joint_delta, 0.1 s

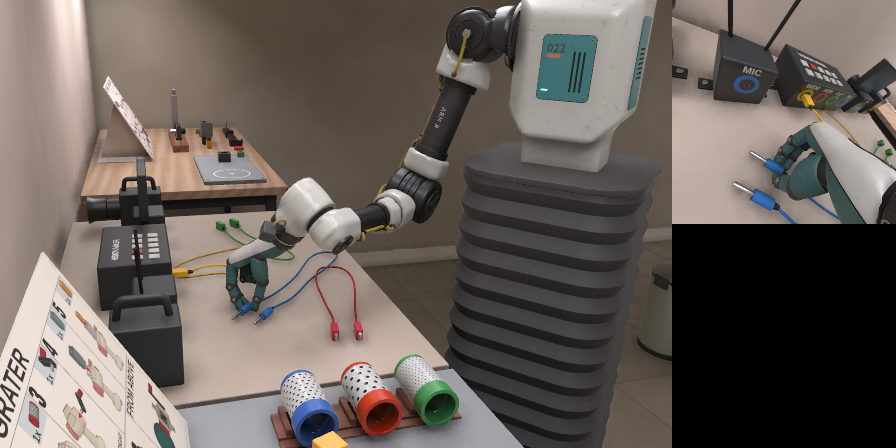R joints 4 15 92 -20 -87 80, 407 -422 15, 5 2 -100, 18 -98 -1, 9, tips 15 34 125, 24 59 126, 6 58 126, -10 40 66, -21 39 60. Torso joints 417. Base. Camera 1169 239 503, -80 -50 -32, -54 84 4

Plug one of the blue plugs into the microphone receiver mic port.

R499498497499503501491t500506498i499497499m500499499l500500500 B500500500
